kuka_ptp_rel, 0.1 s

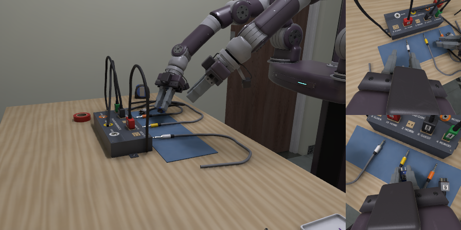R joints -5 33 58 40 59 29 -88, 633 -47 65, 45 46 -77, 71 -71 -1, 19. L joints 2 -7 81 56 -120 -17 104, 581 155 155, 65 -22 -72, -33 -94 -1, 36. Torso joints 676. Camera 839 950 366, -23 -92 -31, -97 24 1

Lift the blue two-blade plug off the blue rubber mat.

R: PTP_REL {A1 -0.47, A2 -1.78, A3 -1.50, A4 2.83, A5 -0.37, A6 0.81, A7 6.29}
R: GRIP(0.3)
L: PTP_REL {A1 0.01, A2 0.07, A3 -0.03, A4 -0.03, A5 -0.01, A6 -0.01, A7 0.01}
